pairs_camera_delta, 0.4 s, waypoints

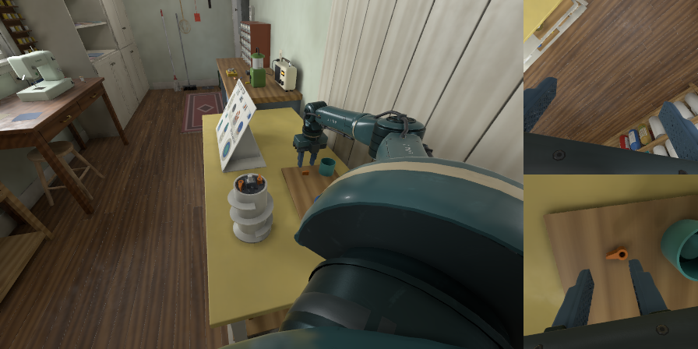R 171 -45 818, -2 75 67, 97 -16 20, 39. L -342 -59 76, 0 79 62, -64 47 -60, 110. Base. Head -50 38. Camera 1344, 0 -79 -62

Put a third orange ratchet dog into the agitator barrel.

R: position x=+7 y=+8 z=+19 rotation rx=+0.5 ry=+0.8 rz=+0.6 | L: position x=+0 y=+0 z=+0 | base forward=+0 left=+0 turn_left=+0.0 | head pan=+0.1 tilt=+0.0
